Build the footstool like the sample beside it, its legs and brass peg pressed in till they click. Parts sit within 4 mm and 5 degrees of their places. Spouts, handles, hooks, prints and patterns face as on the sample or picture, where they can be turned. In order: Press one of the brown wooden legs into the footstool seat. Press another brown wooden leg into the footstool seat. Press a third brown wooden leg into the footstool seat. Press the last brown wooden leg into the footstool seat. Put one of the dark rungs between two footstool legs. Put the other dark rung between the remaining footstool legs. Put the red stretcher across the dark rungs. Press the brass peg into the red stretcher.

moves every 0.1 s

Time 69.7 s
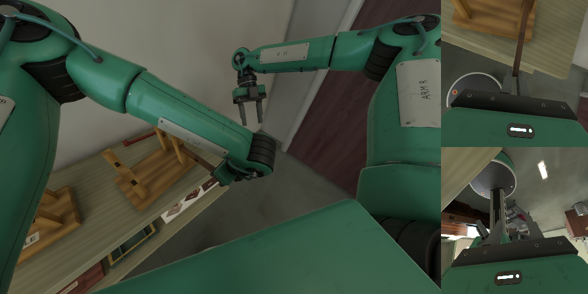C547 R529586358517577438596500526052e594523340 L495605318457584534562499579011e437516307

L490499507
L484499511
L478499517
L474499520
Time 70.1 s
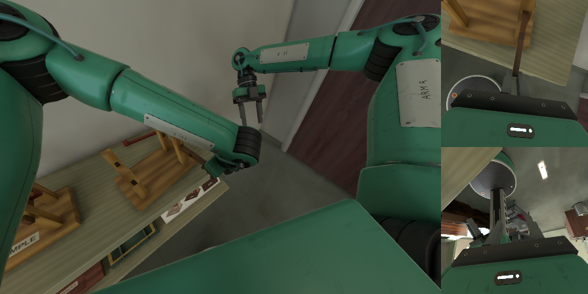C547 R529586358517577438596500526052e594523340 L489605323458584534562499578011e430516307

L471499522
L471499522
L474499520
L478499517
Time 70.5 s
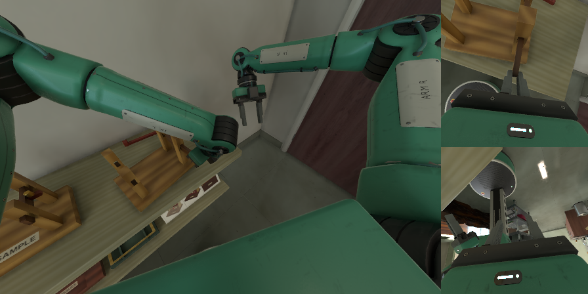C547 R530586358517577438596500526052e594523340 L476604334458584534562499578011e419516305

L483499512
L487499508
L488499509
L486499511
